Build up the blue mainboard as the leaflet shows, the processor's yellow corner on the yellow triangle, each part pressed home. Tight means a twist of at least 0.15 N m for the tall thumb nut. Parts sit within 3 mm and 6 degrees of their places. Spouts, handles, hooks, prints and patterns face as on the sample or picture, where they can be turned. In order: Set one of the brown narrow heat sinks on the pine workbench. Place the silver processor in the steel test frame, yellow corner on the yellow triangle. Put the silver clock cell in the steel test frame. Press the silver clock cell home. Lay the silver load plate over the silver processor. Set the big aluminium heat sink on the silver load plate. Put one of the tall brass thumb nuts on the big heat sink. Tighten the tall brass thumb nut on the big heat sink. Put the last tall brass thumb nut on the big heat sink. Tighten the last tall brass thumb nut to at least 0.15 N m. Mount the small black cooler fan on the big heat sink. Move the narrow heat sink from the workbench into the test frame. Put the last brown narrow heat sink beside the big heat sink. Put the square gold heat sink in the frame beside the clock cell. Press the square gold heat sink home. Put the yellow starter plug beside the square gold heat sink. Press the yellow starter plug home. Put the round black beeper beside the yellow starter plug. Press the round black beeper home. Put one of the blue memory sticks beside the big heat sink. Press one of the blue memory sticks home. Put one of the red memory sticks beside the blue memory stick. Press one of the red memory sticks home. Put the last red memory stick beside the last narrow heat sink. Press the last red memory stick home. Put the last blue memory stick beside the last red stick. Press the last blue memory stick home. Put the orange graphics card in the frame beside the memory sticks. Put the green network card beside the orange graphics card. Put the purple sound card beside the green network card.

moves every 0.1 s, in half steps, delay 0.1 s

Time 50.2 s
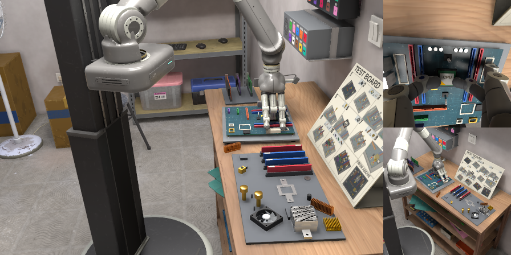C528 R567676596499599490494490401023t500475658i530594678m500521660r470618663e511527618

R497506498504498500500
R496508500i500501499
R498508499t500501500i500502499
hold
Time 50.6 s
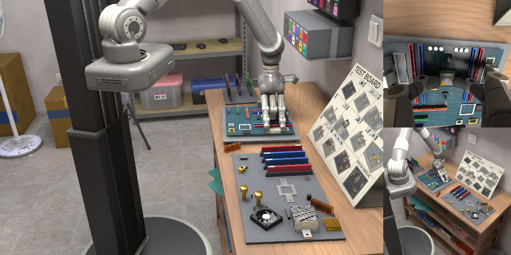C528 R567676596500600490495490401023t500475657i530594678m500521660r470618663e511527617

R498510499
hold
hold
R498506499m500499499r500501499
R498504499i500501500m500499500r500501500
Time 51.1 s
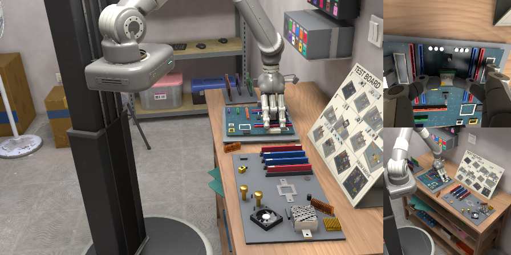C528 R567676596500600490495490401023t500476657i530595678m500521660r470618663e511527618

Rt500498500m500502500
Rt500497500m500503500r500501499
Rt500496500i500498501m500504500
Ri500498501m500504500r500500501
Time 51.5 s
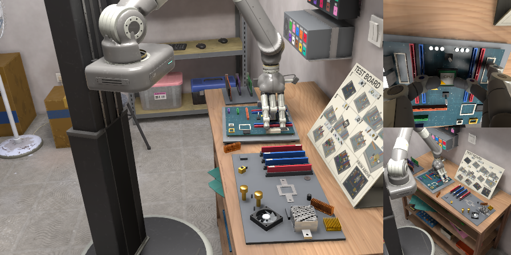C528 R567676596500600491495491401027t500474657i530597677m500524660r470618663e511527617

R499502497t500497500i500507496r500502498
Rt500499500i500508495m500501500
R499500497i500509495
R499496495i500511493
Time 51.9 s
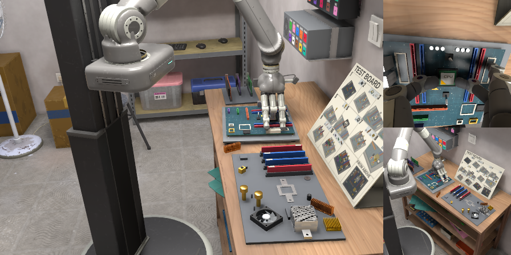C528 R567676596500600491495491401032t500472657i530601674m500526660r470615665e511526617

R499492497i500509495r500505496
R500486500i500507495r500506495
R500480500t500500501i500510493r500508493
R498476499i500510492r500505496
